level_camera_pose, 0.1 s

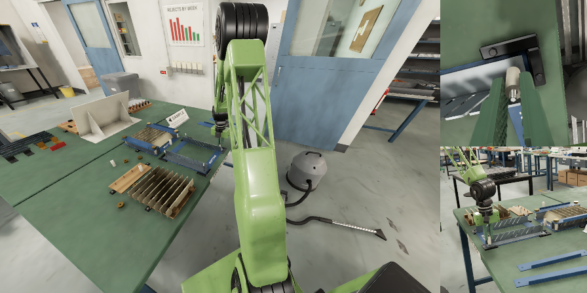R 2 593 794, 0 100 0, 90 0 -43, 14. Base. Camera 628, 0 60 80, 100 0 0
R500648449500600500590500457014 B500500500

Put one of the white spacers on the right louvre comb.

R500650449500600500590500457000
